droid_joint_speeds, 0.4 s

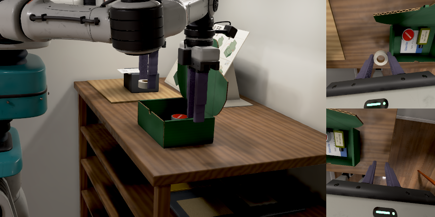R joints 92 55 -86 104 -88 95 -130, 456 -272 123, 1 0 -100, -2 -100 0, 30. L joints 88 27 -82 96 -90 98 -102, 456 95 119, -1 2 -100, 15 -99 -2, 47. Torso joints 381. Base. Camera 22 -1213 430, 34 90 -27, 94 -34 3

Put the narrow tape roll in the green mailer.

[0.00, 0.00, 0.00, 0.00, 0.00, 0.00, 0.00, 0.77, -0.01, -0.66, -0.06, -0.51, -0.07, -0.06, -0.16, 0.67, 0.000, 0.000, 0.000, 0.000]
